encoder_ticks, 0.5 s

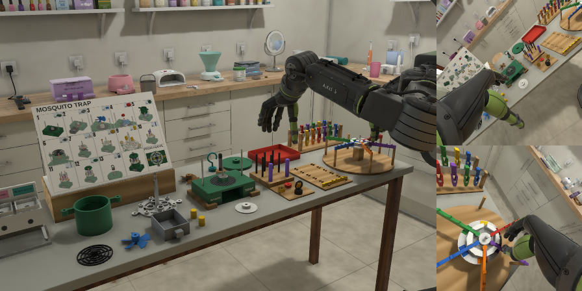R joints 81 49 -108 122 52 -103 147, 392 -268 103, 0 2 -100, 34 -94 -2, 14, tips 15 33 124, 24 62 125, 7 62 125, -10 40 66, -21 40 59. L joints 93 117 -77 122 107 -69 -15, 287 453 311, 0 -1 -100, -94 35 0, 96, tips 15 12 123, 21 -106 124, 4 -106 125, -13 -107 122, -28 -104 102. Torso joints 442. Base. Camera -386 1271 646, 71 -62 -33, -66 -75 -2
2973,2605,819,3431,2637,880,3726,14,15,33,124,24,62,125,7,62,125,-10,40,66,-21,40,59,3111,3380,1177,3438,3264,1263,1881,96,15,12,123,21,-106,124,4,-106,125,-13,-107,122,-28,-104,102,442,0,0,2048

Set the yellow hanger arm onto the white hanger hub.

3005,2562,829,3468,2664,844,3714,17,15,31,125,24,62,125,7,62,125,-10,40,66,-21,39,59,3112,3379,1178,3435,3267,1261,1878,96,15,12,123,21,-106,124,4,-106,125,-13,-107,122,-28,-104,102,441,0,0,2048
